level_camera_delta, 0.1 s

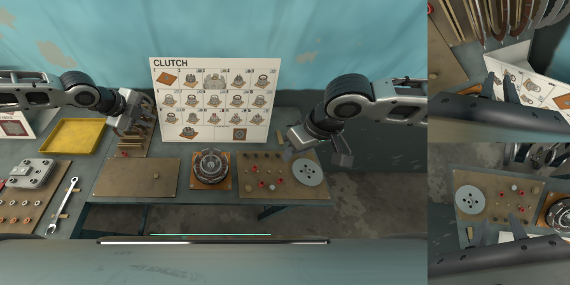R 230 394 212, 0 100 0, -94 0 -33, 42. L -216 406 349, 35 87 33, 33 -45 83, 20. Base. Head 0 57. Camera 527, 0 84 54, 100 0 0

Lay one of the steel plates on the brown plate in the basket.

R500500500 L478492524489488509501 B500500500 E500499
